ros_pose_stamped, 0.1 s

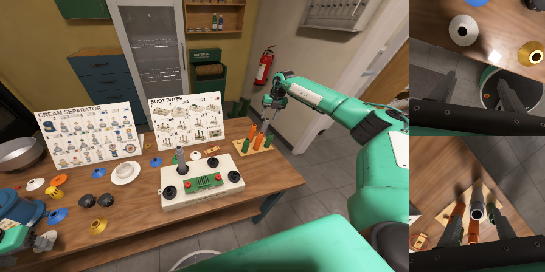R 659 -535 182, 1 1 -100, -50 -86 -1, 54. L 327 452 96, 0 0 -100, 17 -99 0, 74. Base. Head -15 42. Camera 134 -21 616, 72 -19 -67, -26 -97 0
right_pose: {position: {x: 0.6595, y: -0.5352, z: 0.1817}, orientation: {x: -0.965, y: 0.260, z: -0.004, w: 0.004}}
right_gripper: {position: 0.0535}
left_pose: {position: {x: 0.3269, y: 0.4519, z: 0.0955}, orientation: {x: 0.996, y: 0.084, z: -0.002, w: 0.001}}
left_gripper: {position: 0.0743}
base: {forward: 0.0000, left: 0.0000, turn_left: 0.000}
head: {pan: -0.262, tilt: 0.733}

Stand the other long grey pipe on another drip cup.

right_pose: {position: {x: 0.6606, y: -0.5359, z: 0.1509}, orientation: {x: -0.965, y: 0.261, z: -0.004, w: 0.004}}
left_pose: {position: {x: 0.3271, y: 0.4517, z: 0.0956}, orientation: {x: 0.996, y: 0.084, z: -0.003, w: 0.001}}
base: {forward: 0.0000, left: -0.0002, turn_left: 0.000}
